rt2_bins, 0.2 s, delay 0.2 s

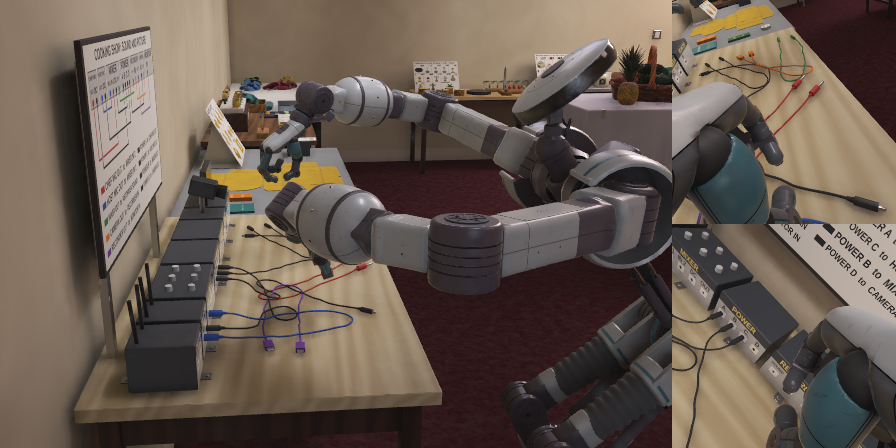R 780 -384 229, 0 0 -100, 93 37 0, 5, tips 24 40 133, 27 77 135, 9 54 92. L 679 -10 106, -31 -8 -95, -5 100 -7, 13, tips 24 -35 133, 26 -82 135, 9 -55 93. Base. Camera 791 1507 702, -8 -95 -30, -100 9 0

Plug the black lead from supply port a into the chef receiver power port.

0 128 128 128 128 128 128 243 128 128 128 128 128 128 128 128 128 120 123 121 131 129 99 227 128 128 128 128 128 128 128 128 128 128 128 128
